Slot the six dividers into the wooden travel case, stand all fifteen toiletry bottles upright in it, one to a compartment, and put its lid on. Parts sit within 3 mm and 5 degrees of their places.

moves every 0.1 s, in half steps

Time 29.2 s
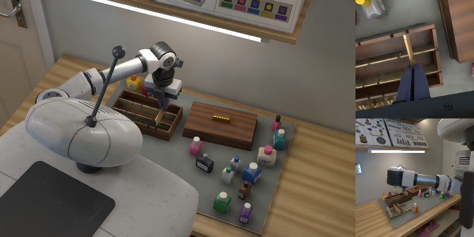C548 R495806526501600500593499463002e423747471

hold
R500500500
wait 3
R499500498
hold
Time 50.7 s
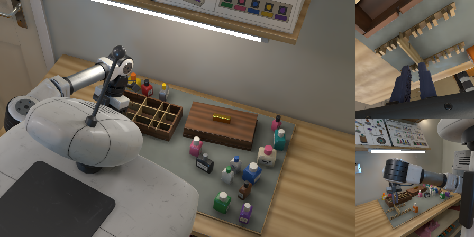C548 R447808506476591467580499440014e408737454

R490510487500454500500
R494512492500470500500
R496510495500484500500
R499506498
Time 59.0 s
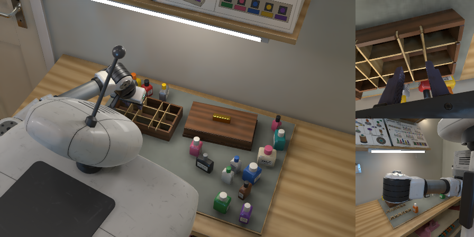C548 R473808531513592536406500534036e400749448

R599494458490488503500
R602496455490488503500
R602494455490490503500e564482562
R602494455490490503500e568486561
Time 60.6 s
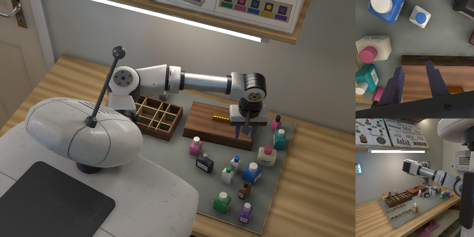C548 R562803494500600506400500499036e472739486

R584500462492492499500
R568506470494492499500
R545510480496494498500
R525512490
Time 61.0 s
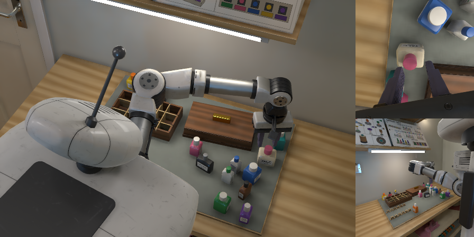C548 R576804488500600501400500494036e487742486

R510506497
R502502499500500500500
R500500500
hold
R500502500
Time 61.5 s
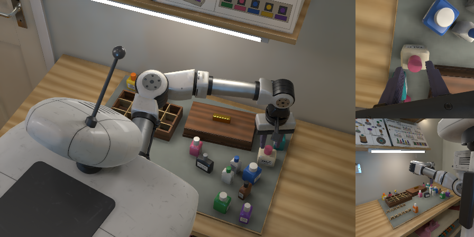C548 R578805487500600500400500493036e488742486

R500510500
R500518500497500500500
R500526500
R498528501500500500500
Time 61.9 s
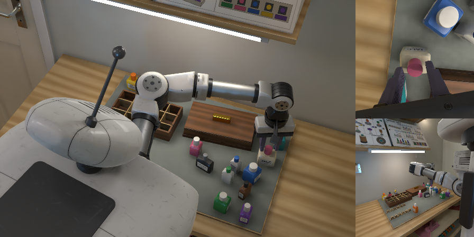C548 R578809487500600499400500493036e488744486

R498522501
R500514500
hold
R500502500
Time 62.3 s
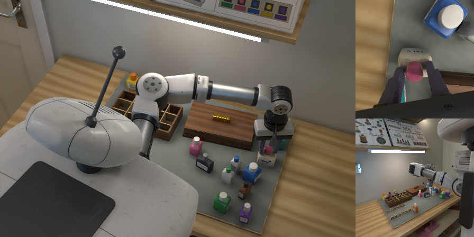C548 R578812487500600499400500493036e488746486

hold
hold
R500500500500500500464
hold
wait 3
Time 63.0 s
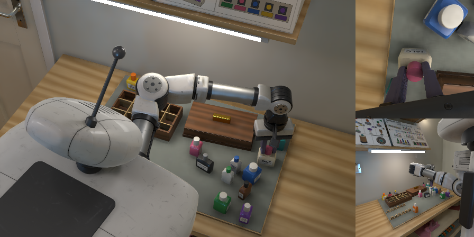C548 R578812487500600499400500493025e488746486

hold
R500492500
R498476501
R492454503
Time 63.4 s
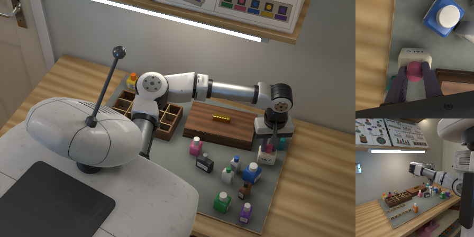C548 R578808487500600499400500493024e488745486

R487434505
R473434511
R456452519500502500500
R435470528500504500500
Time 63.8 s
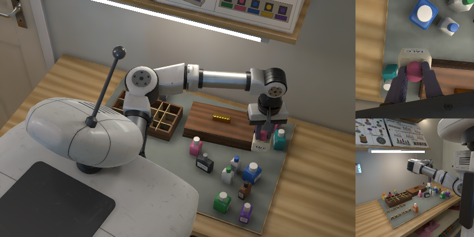C548 R571796490500600500400500494024e482739485

R417484537500506500500
R406488543498506501500
R402490544498504501500
R402490544500504500500
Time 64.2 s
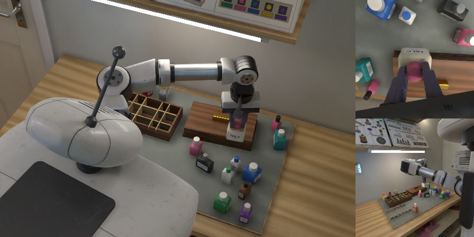C548 R553794498501600499400501498024e463738485

R402490544501506502500
R404488542501506502500
R404490542498504501500
R402490544498504501500
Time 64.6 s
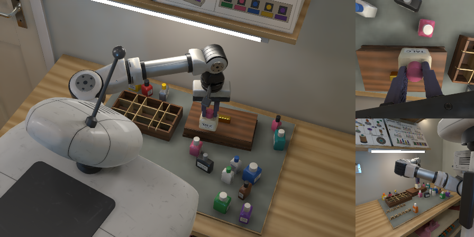C548 R529792508500600499400500502024e445738481

R402490544500506500500
R402490541500506500500
R402490541501504502500
R404488542501504502500
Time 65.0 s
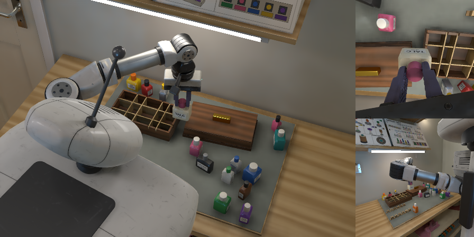C548 R508789517500600500400500506024e430740474

R404488542500506500500
R405490541500506500500
R410492540500504500500
R423498535501504502500
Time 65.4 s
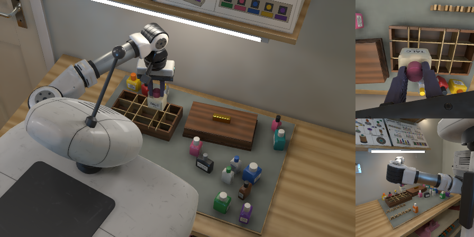C548 R487787526501600500401501510024e420741468

R441508526
R464516516
R483518508
R497516502
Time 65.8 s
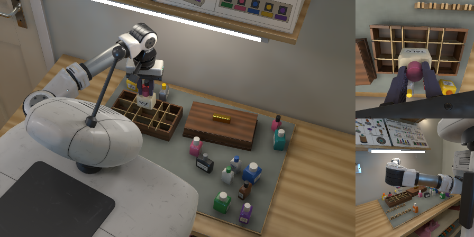C548 R481791529500600500401500511024e417743466

R500514500
R500508500
hold
hold
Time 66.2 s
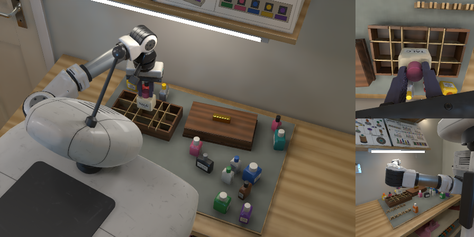C548 R481792529500600500401500511024e417744466

R501514502500502500500
R501528502
R501536502
R500536500
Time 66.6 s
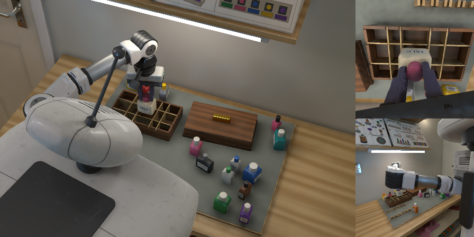C548 R481797529500600500401500512024e416747466

R500538500
R500538500
R500540500
R500538500
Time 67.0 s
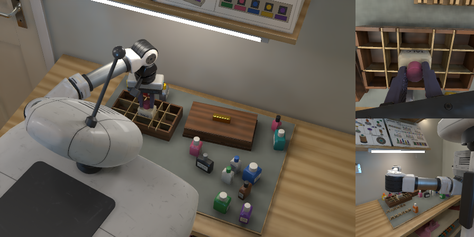C548 R481806529500600500401500512024e416751467

R500530500
R500518500
hold
hold
R500502500500500500514
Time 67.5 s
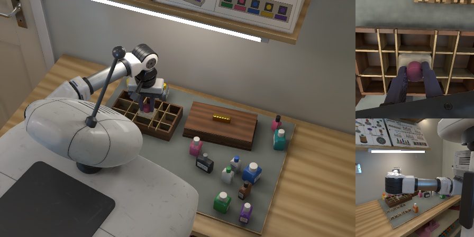C548 R481810529500600500401500512024e415753467

R500502500500500500511
hold
hold
R500496500
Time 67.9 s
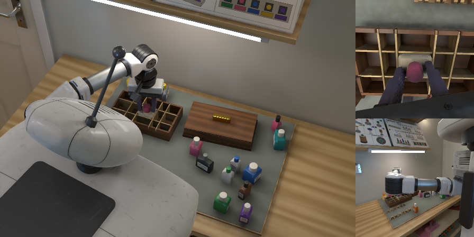C548 R481811529500600500401500512035e415753467

R500484500
R502470499
R509462493500498500500
R522462483500492500500
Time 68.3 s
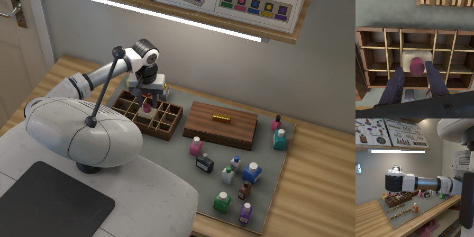C548 R482804528500600500401500510035e416751467

R547476466500484500500
R569490451500478500500
R580500443500476500500e529480518
R584500439499474498500
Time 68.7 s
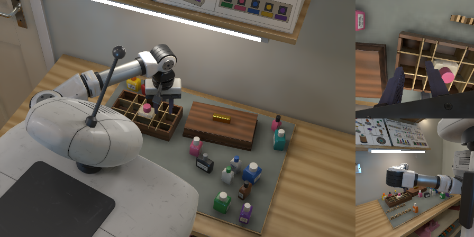C548 R497802518500600500400500494035e420746469

R586500438499472498500
R589500438500472500500
R586502438500472500500
R586502438499472498500
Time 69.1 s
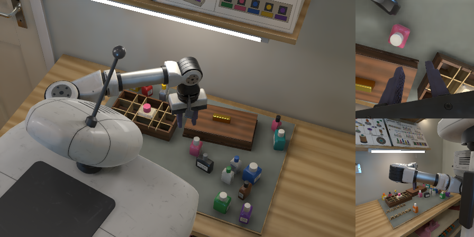C548 R516802504500600500404500473035e429743474

R586500438499472498500
R586500438500472500500
R586500438500472500500
R587500437499474498500
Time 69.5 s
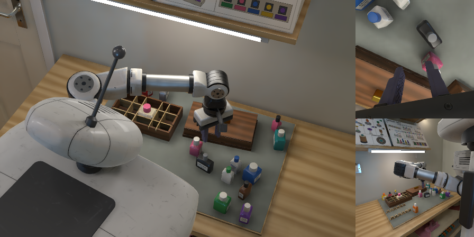C548 R535802491500600500412500453035e443739480

R586500438499474498500
R586502438500472500500
R586500441500472500500
R581500441500474497500
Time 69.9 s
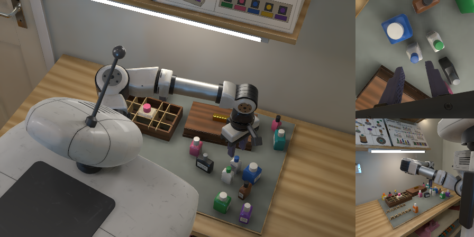C548 R554802478499600500423499436035e462736484

R569504449500478497500
R555508460499482498500
R536512474500488500500
R520512487500494500500
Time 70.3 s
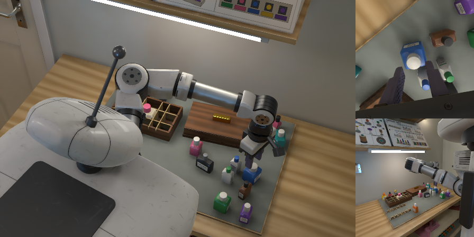C548 R564804470500600500431500428035e475735485

hold
R502502499
hold
hold
R500516500
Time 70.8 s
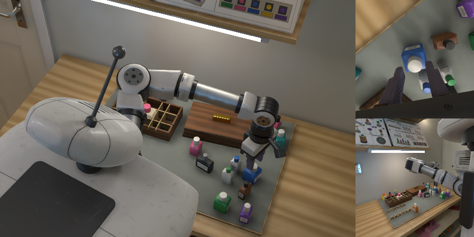C548 R565805470500600500431500427035e476736485

R500530500500498500500
R500530500
R500522500
R498512501
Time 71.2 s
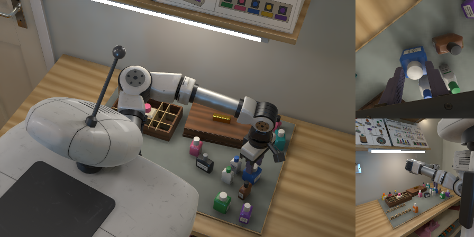C548 R565811470500600500432500427035e477738486

R498504501
hold
hold
R500500500500500500465
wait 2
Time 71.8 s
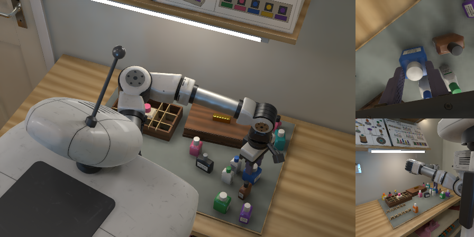C548 R565811470500600500432500427035e477739486

hold
hold
hold
R500490500
R500476500
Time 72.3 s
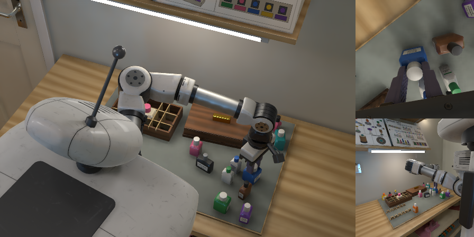C548 R565811470500600500432500427024e477738486

R497452502500498500500
R491424505500494500500e483482495
R485416510500492500500e476492499
R474428515500488500500e469488496
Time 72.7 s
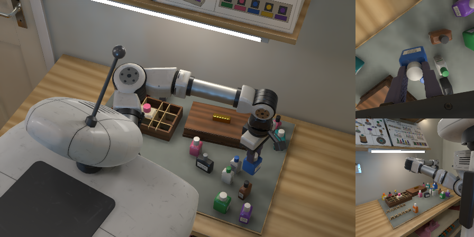C548 R563796471500600500435500424024e473735485

R458452528498478501500
R438474541498466501500
R421490552500458500500
R412496556500454500500e410512489
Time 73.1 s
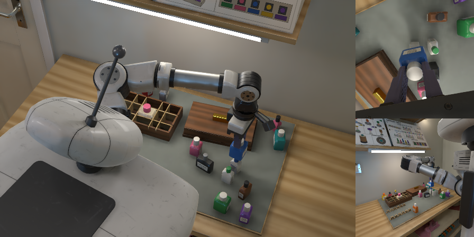C548 R550789479500600499454500411024e460732482

R412496559500452500500e413528489
R410498560500452500500e418520483
R410498560501454502500
R409496559501454502500
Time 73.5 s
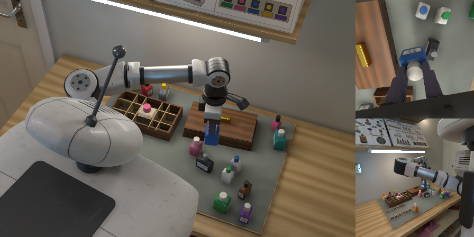C548 R531789492501600500488500401024e441736478

R412496559500452500500
R412496559500452500500
R412496559498454501500
R410496558498454501500
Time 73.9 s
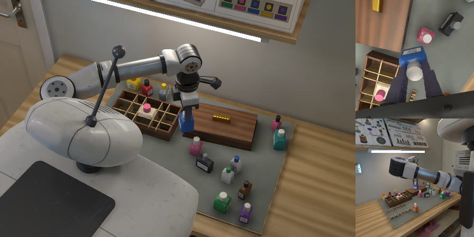C548 R511788504501600499524499403024e427735471

R410496558501452502500
R410496560501452502500
R412498559500452500500
R412498559500452500500
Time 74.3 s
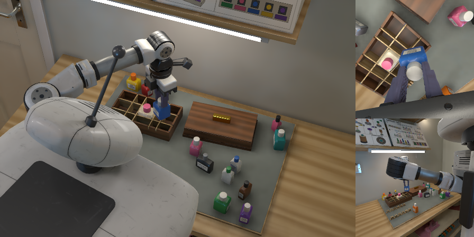C548 R494787516501600499553499415024e418735464

R412496559501454502500
R410496558501454502500
R412496556500454500500
R418496554500456500500
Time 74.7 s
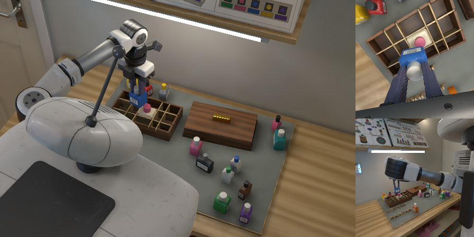C548 R472787530501600499582499443024e414735460

R432502546501464502500
R447510534501472502500
R468518520500482500500
R486518511500492500500
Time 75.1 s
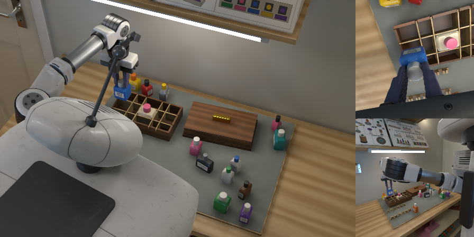C548 R460789537501600499593499462024e413736460

R495516504
R500512500
R500508500
hold
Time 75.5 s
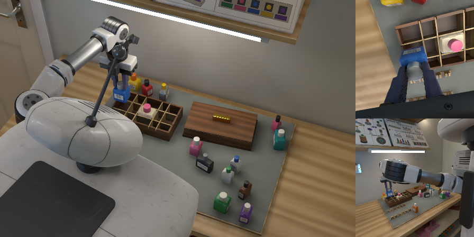C548 R459792538501600499593499463024e413738460

hold
hold
R502514499
R502528499
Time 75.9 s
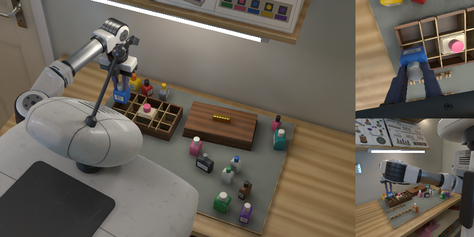C548 R460794538501600499593499463024e413738460

R500536500
R500538500
R500538500
R500538500
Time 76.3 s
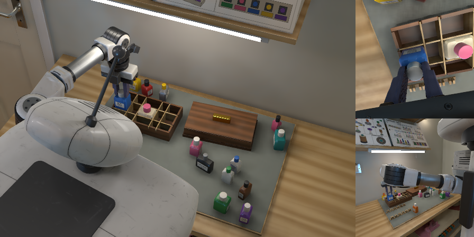C548 R460801538501600499593499463024e412742461

R500540500
R500540500
R500528500
R500516500
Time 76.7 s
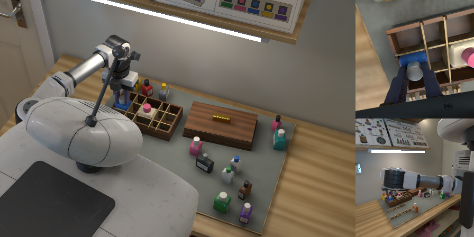C548 R460809538501600499593499463024e411746461

R500508500
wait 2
R500502500500500500515
R500500500500500500508
hold
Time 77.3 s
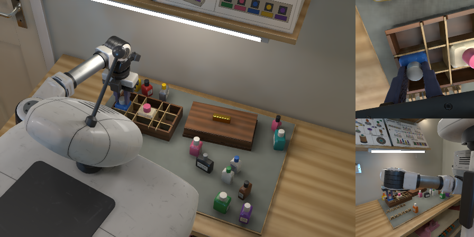C548 R460810538500600499593499463024e411746461

hold
hold
hold
R500492500
R500476500
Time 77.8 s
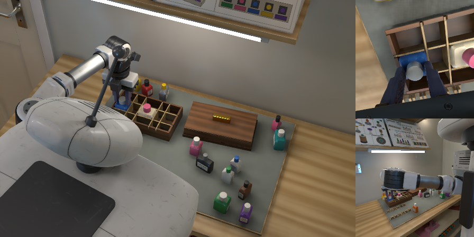C548 R460810538501600499593499463032e411746461

R507464492
R518464478
R536474459500502500500
R555488437500504500500
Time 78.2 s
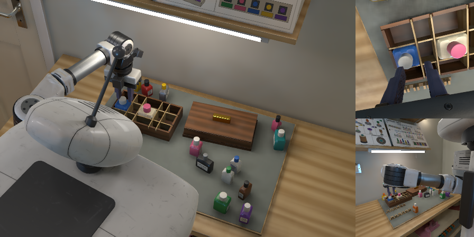C548 R464802533500600500593499463032e411741460

R568498421500504500500
R571500416500504500500
R573500415
R575500414499504498500
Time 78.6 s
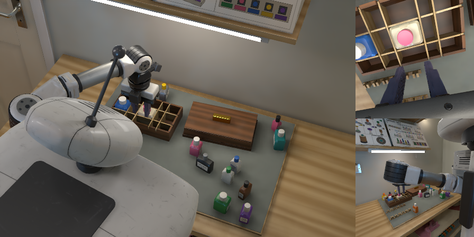C548 R477802518500600500592500460032e410738457

R575502414499504498500
R573502415500504500500
R575500414500504500500
R573500412499504498500e526498523
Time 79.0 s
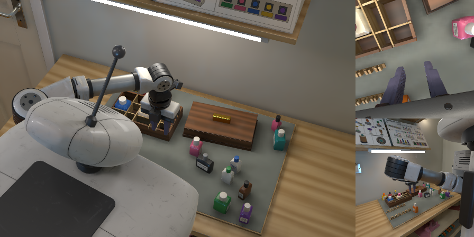C548 R495802497500600501590500457032e413734459

R572502413499504498500e526528536
R571502416499504498500e536522540
R573502415499504498500e548500539
R572500413500504500500
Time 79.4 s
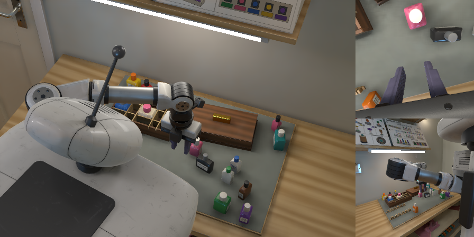C548 R511802478501600500589500455032e421736467

R573500412500504500500
R572500413499504498500e577504546
R573500415499504498500e586522552
R571502416497504500500e597510546
